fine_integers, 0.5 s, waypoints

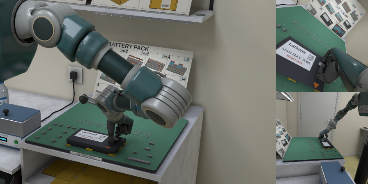R 361 -207 31, -2 4 -100, 100 0 -2, 10, tips 18 29 107, 18 64 108, 6 44 65, -10 42 57, -22 41 52. Base. Camera -780 -726 677, 88 34 -34, 37 -93 4
36054,-20727,3103,-21973,-21923,-214,970,1751,2937,10658,1751,6397,10830,636,4416,6486,-983,4167,5748,-2205,4058,5212,0,0,0

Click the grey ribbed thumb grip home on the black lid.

35885,-20677,4583,-21975,-21929,-220,898,1750,3028,10670,1730,6417,10832,636,4397,7319,-960,4059,6355,-2090,3954,5728,-8,-13,1
